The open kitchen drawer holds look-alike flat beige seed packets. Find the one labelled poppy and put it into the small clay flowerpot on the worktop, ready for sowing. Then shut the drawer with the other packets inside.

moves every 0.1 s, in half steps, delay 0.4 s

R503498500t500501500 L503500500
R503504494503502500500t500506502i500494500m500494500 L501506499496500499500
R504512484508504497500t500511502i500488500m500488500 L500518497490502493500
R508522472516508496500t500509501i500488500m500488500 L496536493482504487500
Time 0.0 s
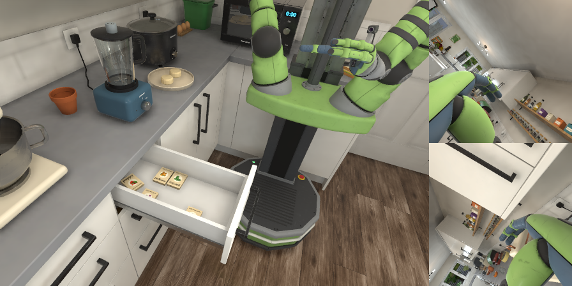C541 R467524439494492400400498506118t515472641i523610644m506610644e542513573 L559542380400493497495535594118t515527641i523390644m506390644e668484422

R510530459520512494500t500506500i500495500m500495500 L493552490470506482500
R511540449525514491500t500503502i500495500m500495500 L491564489463506477500
R510548442528516491500t500503501 L490572487459508473500
R511556438533518490500t500505503i500498500m500499500 L487576487458508472500
R513562436533520490500t500511503i500495500m500498500 L487578487458508472500
R513568434534520489500t500502501i500499500m500499500 L487578490455508472500
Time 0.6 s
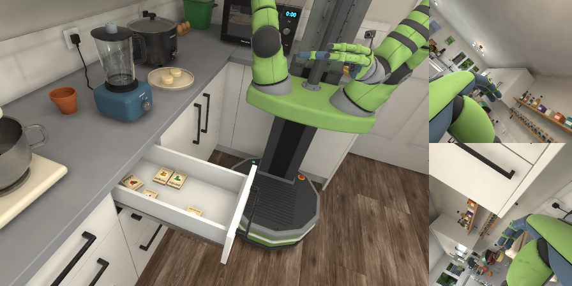C541 R468527436491498400400499509100t515484643i523598644m506598644e545506567 L558547380400498499499542591118t515527641i523390644m506390644e665485420

R513574434534520489500t500503500i500496500m500497500 L487578490455508472500
R511580432534518489500t500494498i500502500m500499500 L487578490455508472500e445526473
R511582432535518490500t500499497m500501500 L486578492456508470500e445526476
R511586432534518489500t500499498m500501500 L486578492458508472500e443526480
R513588434534518489500t500500498 L486578492456508470500
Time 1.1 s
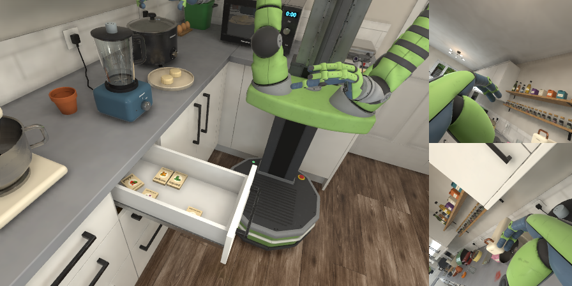C541 R469539425480518404402502521087t515492647i523592644m506595644e551490545 L556562378401517502512564576118t515527641i523390644m506390644e655490412

R511592435533520490500 L486578492456510470500
R513592436533518490500 L486578492455508472500
R511594438533518490500 L486578494455508472500
R511594438533518490500 L486578494456508473500
R511596441531518491500 L486578494458508472500e441528497
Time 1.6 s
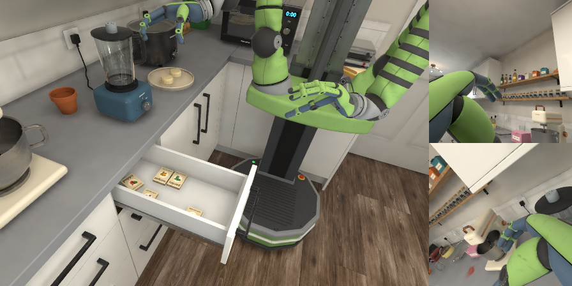C541 R470555412471541413406502533092t515488644i523594644m506595644e545483524 L553578375406535500530579554118t515527641i523390644m506390644e645495407

R511598441530516490500 L486578494458508472500e439528502
R510598442528516491500 L486580494456508470500e435530506
R511600443528516491500 L484580496456508470500
R511600443528516491500 L484580496455508472500
R510602445528516491500 L486580494455508472500
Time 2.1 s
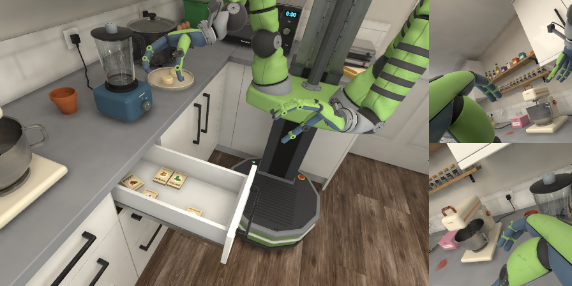C541 R472574401464560428410500544092t515487643i523594644m506595644e525485504 L550594373414551492547584528118t515527641i523390644m506390644e635500404

R510602445527514493500 L486580494455508472500
R508602446525514491500 L486580494456508470500e432538520
R508602446524514493500 L484580496456508470500
R507602448524514493500 L484582496456508470500
R508602449524514493500 L484586496456508470500
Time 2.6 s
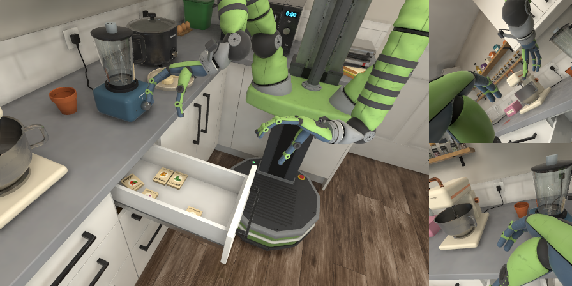C541 R473596390461575446416495554092t515487643i523594644m506595644e506498475 L547612371426563478565576499118t515527641i523390644m506390644e620508405

R508604449524514493500 L486590494455508472500
R508600452524512493500 L487604496462506476500e421574517
R507596456523512494500 L493622499472504483500e419596499
R506586460520510494500 L497628500484502490500e426610483
R506576466516510496500 L503624500e442612470
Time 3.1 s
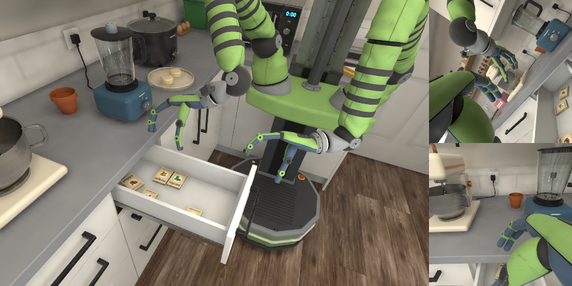C541 R474615381461584461420491560092t515487643i523594644m506595644e500511458 L545626369436568465577560478118t515527641i523390644m506390644e610514409

R506562472513508496500 L506606500e459600468
R506550477510506496500 L506584500e472584472
R504534484507504499500 L504556501
R503520492 L504532501
hold
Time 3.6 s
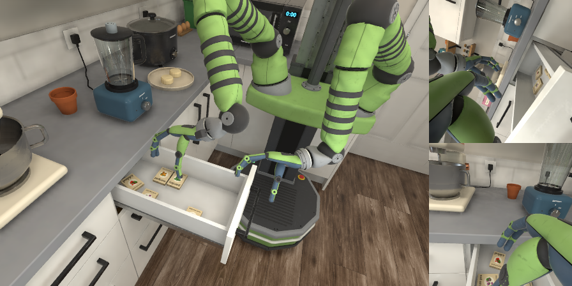C541 R475633373462590477425485564092t515487643i523594644m506595644e499527440 L543648368443568454582546466118t515527641i523390644m506390644e596530409

R501500499500500500500
R503498500
hold
hold
hold
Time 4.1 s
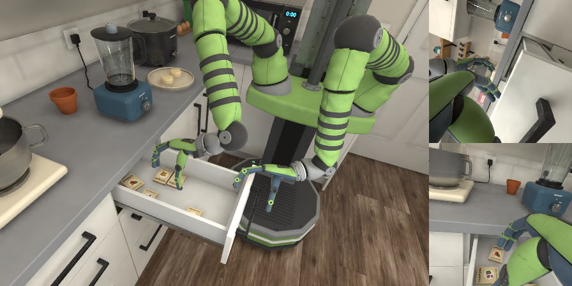C541 R475640371463591483427482566092t515487643i523594644m506595644e499534434 L544660368443568454582546466118t515527641i523390644m506390644e592541405

hold
R504494501 L504496501
hold
hold
R504496501
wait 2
R499508507504500499500 L507506499
R493518513510500496500 L516514496
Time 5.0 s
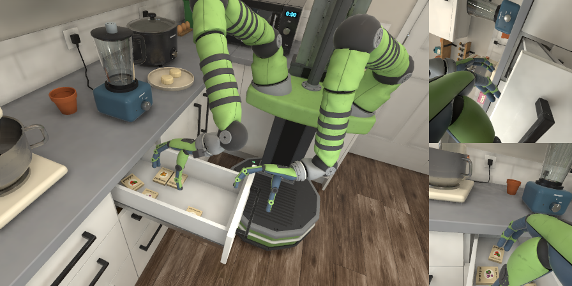C541 R475640370463591483426483565092t515487643i523594644m506595644e499534434 L544660368443568454582546466118t515527641i523390644m506390644e592541405

R486536520517502491500 L530520490
R480548525523502489500 L541520484
R476558530528504486500e480554486 L552514482
R473562533530504487500e479560487 L557508480
R470568533528504486500 L561504479
R472568531524504487500 L566502476i500503501m500503500
R469570528518504487500 L565502474i500504501e517512472
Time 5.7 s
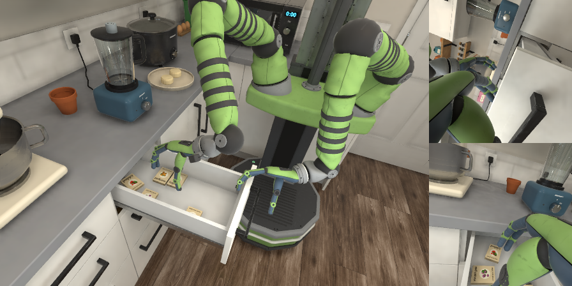C541 R474645373466593489426481565092t515487643i523594644m506595644e498537433 L547662366443568454582546466118t515527641i523390644m506390644e593543403

R470570527517504489500 L564502476m500504500
R472564523513504490500 L559500477i500505501
R475556520511502491500 L554500480m500504500
R482544516508502492500 L547500484i501505502m500504501
R486532511 L538502487m500504501
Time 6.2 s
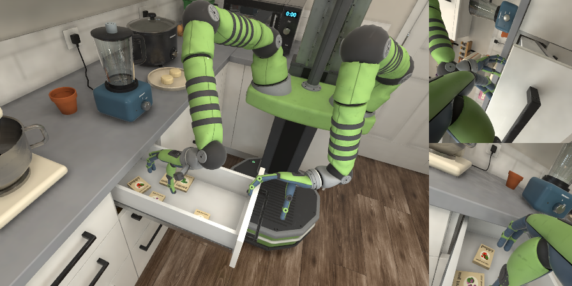C541 R468658380475596507426476563092t515487643i523594644m506595644e494548431 L557663362443568454582546466118t515528641i523387643m506387643e596545397

R492520508504502496500 Lm500504501
hold
R500502503 L510502499i500505501
hold
hold
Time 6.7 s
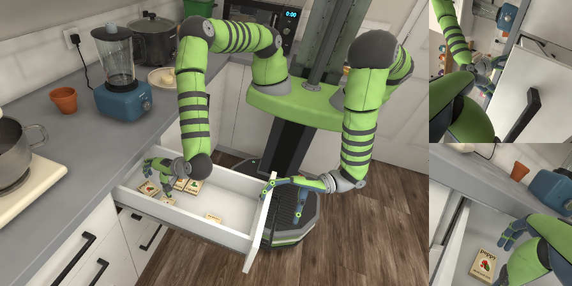C541 R464668383481597515426476562092t515487643i523594644m506595644e492556430 L566663359442568454582546466118t515528641i523389644m506389644e599546393

Li501504501
hold
R501498501 Lm500503500
R494506508
R484514516499500499500
R473524524497500497500 Li500503501
R469530528494500494500
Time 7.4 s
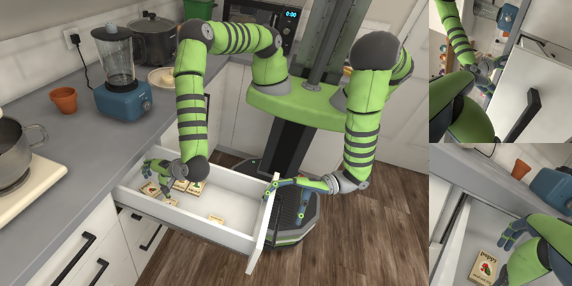C541 R463670384482597516426476562092t515487643i523594644m506595644e491558430 L568663358442568454582546466118t515528641i523390644m506390644e600546392

R468536530490500490500
R468540530484500484500 Lm500502500
R470542527482500479500
R475540525480500477500
R480532520482500479500
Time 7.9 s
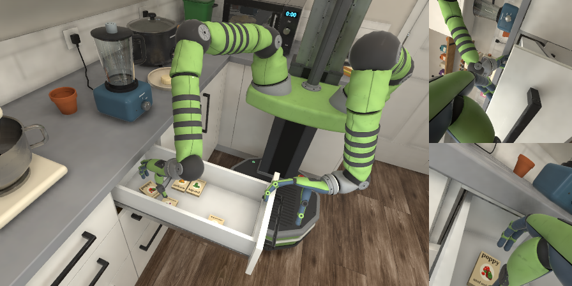C541 R459675388484598514425479563092t515487643i523594644m506595644e488559433 L568663358442568454582546466118t515528641i523390644m506390644e600546392

R487522513484500484500 Li501503500
R494512506489500489500
R500504503
hold
hold
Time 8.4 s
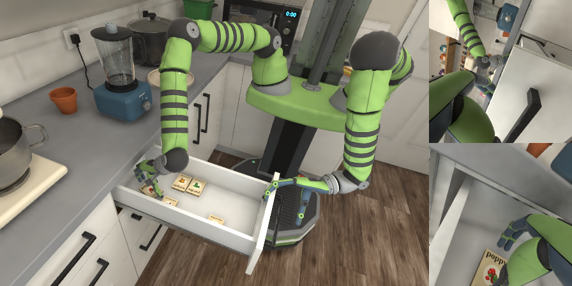C541 R455682391496600503424495564092t515487643i523594644m506595644e482560440 L568663358442568454582546466118t515528641i523390644m506390644e600547392

hold
R501500501 Li501502501
R501504501
R501510501
R503512500 Li500502501
R503514500 Lm500502500
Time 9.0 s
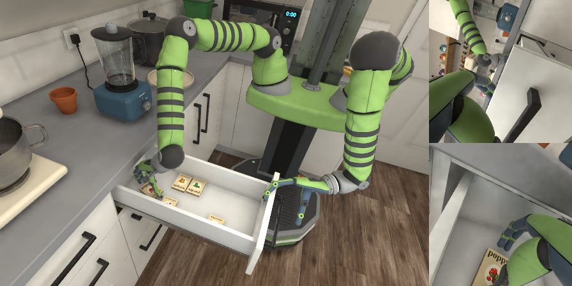C541 R454683391500600500424500564092t515487643i523594644m506595644e480560443 L568663358442568454582546466118t515528641i523390643m506390644e600547392

R503514500
R501496501 L501498501500500500500i500503501
R501496501
hold
hold
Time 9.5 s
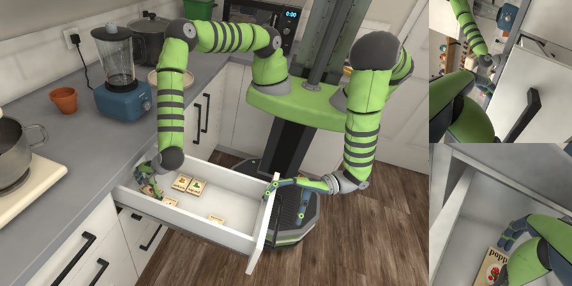C541 R454685391500600500424500565092t515487643i523594644m506595643e480561443 L568663358442568454582546466118t515528641i523389644m506390644e600547392

hold
L503500500
hold
R503494500500498500500 Lm499501500
Rt500504500i500497500m500497500
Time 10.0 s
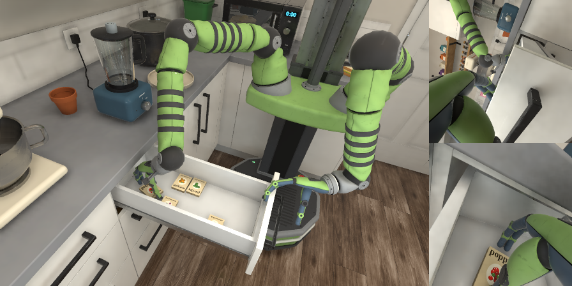C541 R454685391500600500424500565092t515487643i523594644m506594644e480561443 L568663358442568454582546466118t515528641i523390644m506390644e600546392

Rt500506501i500491500m500491500
Rt500506501i500495500m500495500 Lm500501500
Rt500505501i500495500m500495500
Rt500505501i500497500m500496500 Li500502500
R503496503t500504501i500496500m500498500
Rt500510502i500492499m500496499
Rt500517504i499488499m500494499 Li500501501
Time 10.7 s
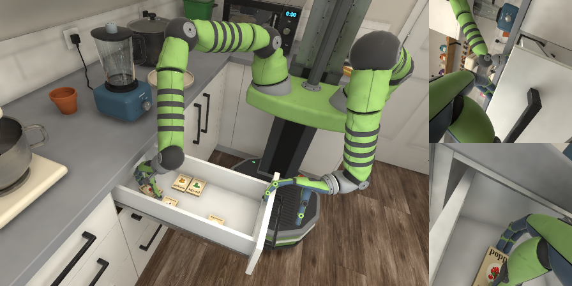C541 R454684391500600500423500564081t515492643i523588644m506588644e480561443 L568663358442568454582546466118t515528641i523390644m506390644e600546392

R503498500500498500500t500515503i499490499
R503498503500488500500t500513503i499490499m500494499 Lm500501501
R506498506500476500500t500510502i500492499m500495499
R507498507500462500500t500507502i500494500m500496500
R508498508500454500500t500506502i500495500m500497500 Lm501501500
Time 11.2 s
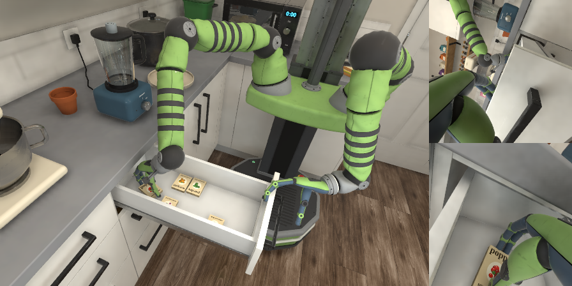C541 R454684391500600500423500564072t515497645i523584644m506585643e480560443 L568663358442568454582546466118t515528641i523389644m506390643e600546392

R507498510499448501500t501505501i500496500
R509498511500446503500t501505501m500498500
R509498511499446501500
R510498510500446500500
R509498511500446500500i499497500 Li501503500
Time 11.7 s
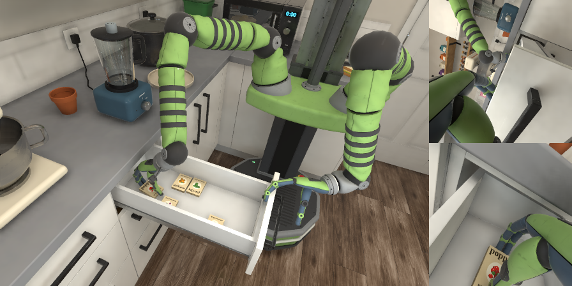C541 R455684392501600500412501548073t515496644i523584644m506584644e479558444 L568663358442568454582546466118t515528641i523389644m506390644e600546392

R509498511500446500500e490480527 Lm499500499
R510498510500446500500t500505501e489482528
R509498511500446500500 Li500502500
R511498511500446500500
R513498510499446501500
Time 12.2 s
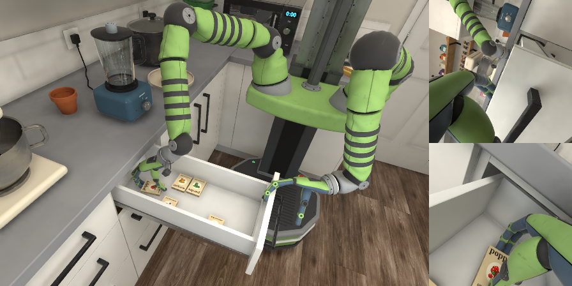C541 R456684394500600500401500515074t516496644i523584644m506585644e479552448 L568663358442568454582546466118t515528641i523390644m507390644e600546392

R514498511499446501500 Li500501501
R514498511499446501500 Lm500501501
R514498511500446500500
R514498511500446500500e485494538
R514498511500446500500
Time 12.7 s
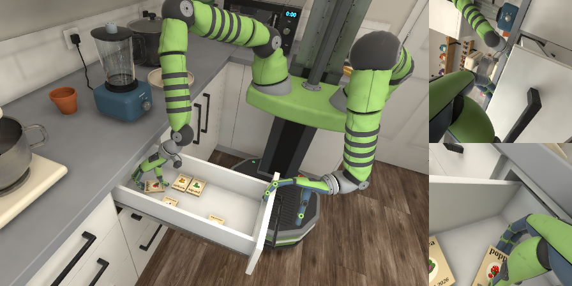C541 R457684396500600500402500479074t516496644i523585644m506585644e477548453 L568663358442568454582546466118t515528641i523390643m506389643e600546392

R514498511500446500500
R516498510500446500500
R514498508500446500500 Lm500501500
R517500508500446500500
R521498507499444499500
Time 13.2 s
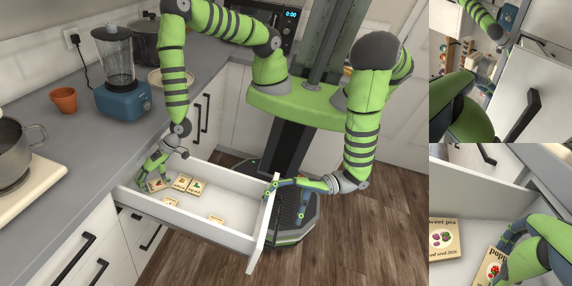C541 R460684397500600500415500447074t516496644i523585644m506585644e475546460 L568663358442568454582546466118t515528641i523390644m506389644e600546392

R521498507499446499500
R523498506497448500500
R520498506499456501500t499504501
R517498503501462499500
R513496499516474493500
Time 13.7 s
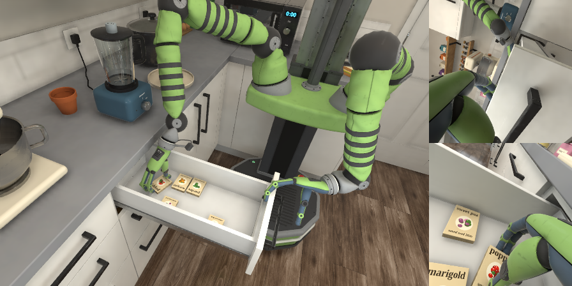C541 R463684399500600501440501420074t516497644i523585644m506585644e472545466 L568663358442568454582546466118t515528641i523390644m506390644e600546392

R503492494527486487500t500507502i500494499m500497499
R500488489535494484500t500515504i500489499m500494499 Lm500501499
R499484487540500483500t501525504i499484497m500491498
R499484490537500486500t501531504i499481497m500490499 Li499501501
R499486493534500489500m500494499
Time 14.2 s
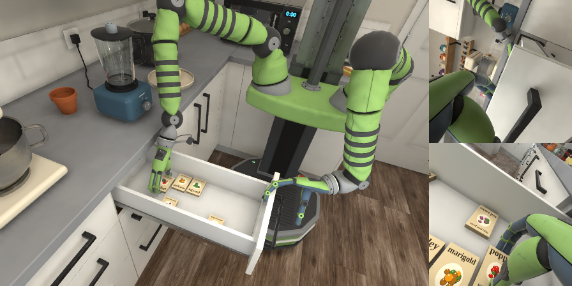C541 R466684400502600506463506407073t515497644i523584644m506584644e472544468 L568663358442568454582546466118t515528641i523390644m506390644e600546392

R500488500524500493500t501523500i499484497m500489499
R503492506t501513499i499488498 Li500503500
R504494510t500501499i500497500m500495500 Lm500501501
R506498511t500489499i501504502m500499501
R506500511t499480498i501511503m500504502
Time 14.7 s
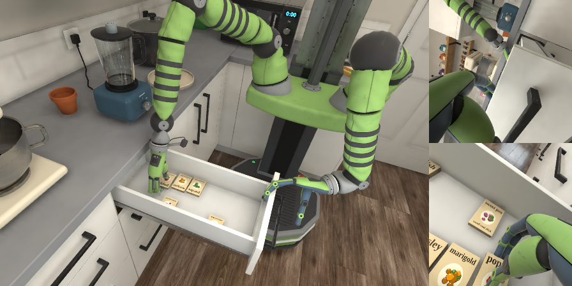C541 R466682399512595529466531411025t515528649i522564641m506572642e488536445 L568663358442568454582546466118t515528641i522389644m506390643e600546392

R507502510t499488499i501506504m500499502
R506504508t500492499i501508503m500500501 Li501501500
Rt500501500i501506503m500501501
R506508506t500503500i501504502m500499500
R504510504t500507501i501501501 Li500502501
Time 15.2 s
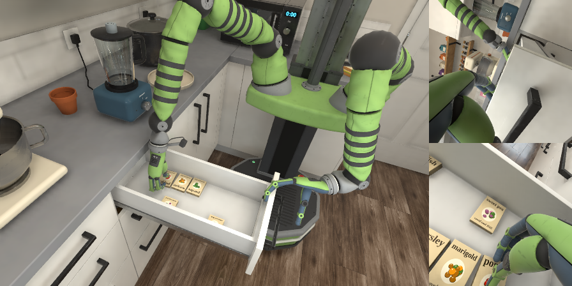C541 R466681401512594531466533412032t515518647i522562641m506568643e490535443 L568663358443568454582546466118t515528641i523390644m506390644e600546392

hold
Rt500498500i501505502m500497500
Ri501508503m500497500 Li500502501
Ri501510504
Ri502511505 Lm500501500
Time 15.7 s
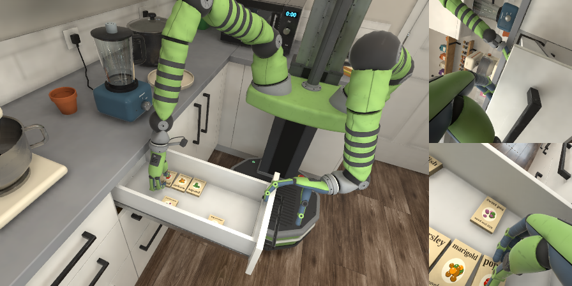C541 R466681401512595530466533412029t515520647i522559641m506567644e490535444 L568663358443568454582546466118t515528641i523390644m506390644e600546392

Ri502512505 Lm500501500
Ri502514505m500497500 Lm501500500
R506508508i502515505 Lm501500500
R507508513i502517505m500497499 Lm500500499
R509508517i502518505 Li500502500m499500500
R510510521i502519505m500496498
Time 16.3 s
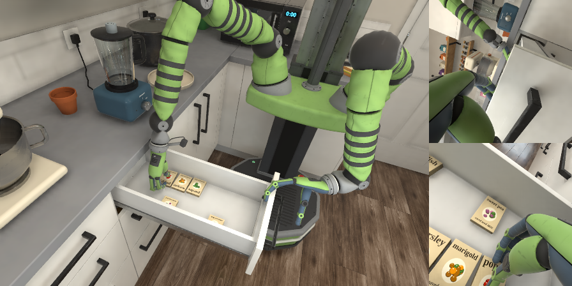C541 R466681401512595530466533412031t515517647i522558642m506566644e490535443 L568663358442568454582546466118t515528641i523389644m506390644e600546392

R511510523i503519505m500494498
R501500499500500500500
R499500493i503519504m500493498 Lm500501500
Rm500492498
Ri502518504m500494498
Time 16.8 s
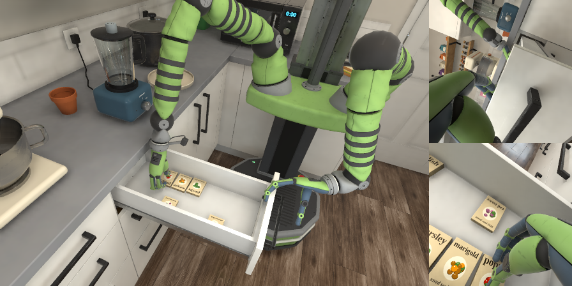C541 R467681402511595530466532412033t515517647i522562643m506568645e489535445 L568663358442568454582546466118t515528641i523390644m506389644e600546392

Ri499493499m500501501
Ri498487497m500504501
R501496496i498487497m500504501
R497494486503502500500m500505501
R497494480
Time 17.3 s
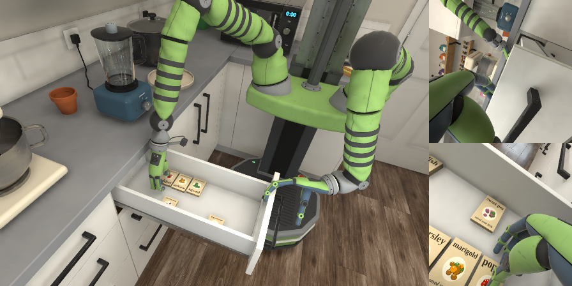C541 R466681402512595530466532412038t515517647i525579647m506560642e489535445 L568663358442568454582546466118t515528641i523390644m506389644e600546392

R496498482 Li501502501
R499504490m500499500
R503508500m500499500
R503508506
hold
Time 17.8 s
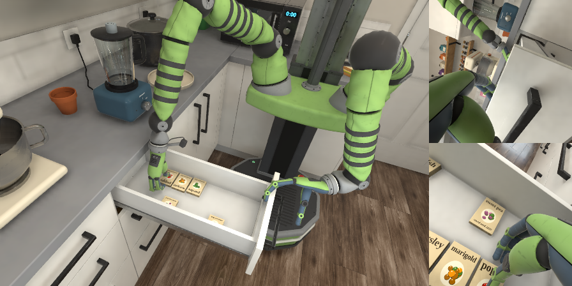C541 R466681400512594531465533412034t515517647i523565644m506566644e491535443 L568663358443568454582546466118t515528641i523390644m506389644e600546392

R503502503 Li500502500
hold
hold
hold
Li500501501
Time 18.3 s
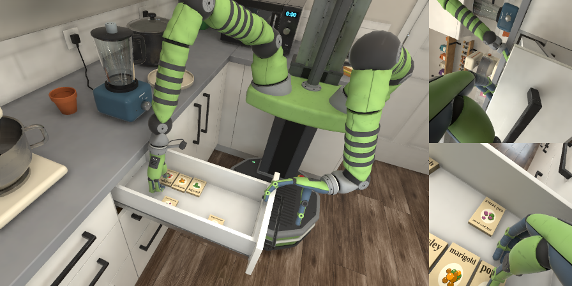C541 R466682399512594531465533413033t515517647i523565644m506565644e491536441 L568663358442568454582546466118t515528641i524390644m506389644e600546392

R503498506
R504498510
R507498516
R510498516 Li499502500
R510498516
R510500516
R507500516
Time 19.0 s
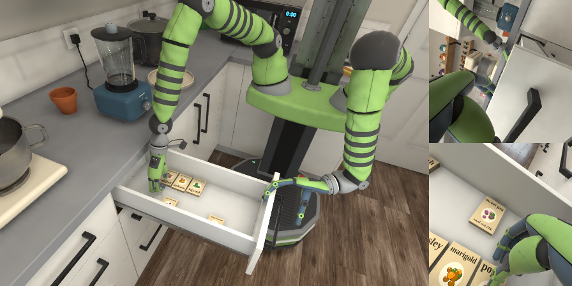C541 R466682400512594531465533413033t515517647i523565644m506565644e491536441 L568663358442568454582546466118t515528641i523389644m506389644e600546392

R509500517
R509498517
R509498517 Li501501501
R509498517
R501498501500500500500i500498499
